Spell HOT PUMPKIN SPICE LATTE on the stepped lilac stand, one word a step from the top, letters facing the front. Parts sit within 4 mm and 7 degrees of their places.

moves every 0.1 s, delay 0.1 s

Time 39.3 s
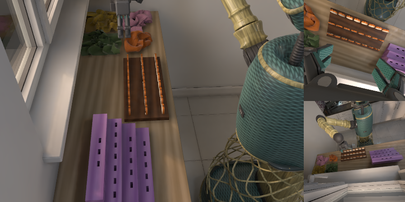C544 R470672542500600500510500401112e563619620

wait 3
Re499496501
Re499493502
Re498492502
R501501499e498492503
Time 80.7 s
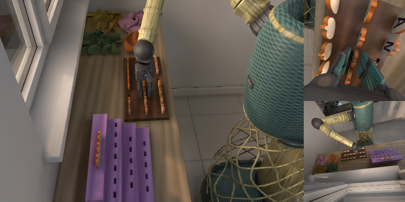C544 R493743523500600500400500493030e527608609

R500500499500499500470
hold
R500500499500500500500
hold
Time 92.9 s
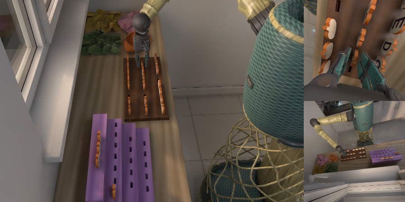C544 R488742579500600500400500492030e565625650

R500501499
hold
R500499499500500500470
hold
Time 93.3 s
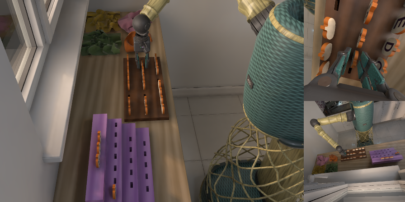C544 R488743579500600500400500492030e565626650

hold
hold
R500498499
R500492500
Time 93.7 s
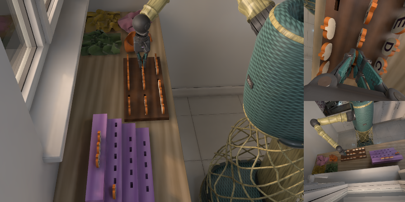C544 R488743579500600500400500492007e565626650

R500483499
R500469496
R500459490e510489501
R499460476e497482492
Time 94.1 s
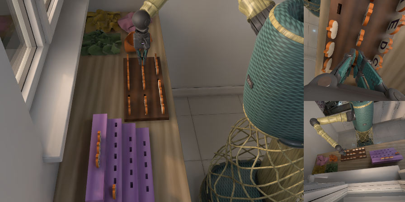C544 R488735579500600500400500492007e568624651

R497467461e481474480
R495478450e469470470
R495487444e465473465
R496493443e463477462
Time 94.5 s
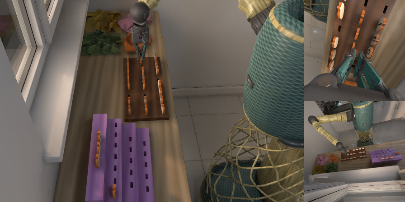C544 R486721564500600501400500492007e561613643

R495496444e463480461
R495498444e464483460
R495498443e465485458
R495497443e467487456
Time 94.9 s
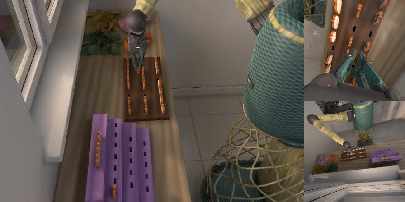C544 R484719540500600501400500492007e545604626

R495497443e469489455
R495498443e471491455
R494497444e473493454
R495497443e474494453
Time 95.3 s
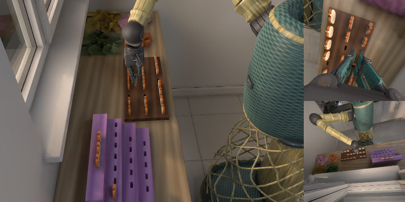C544 R482718516500600501400501492007e531598606

R495497443e476496453
R495498443e478498453
R494498444e481499452
R494497444e483500452
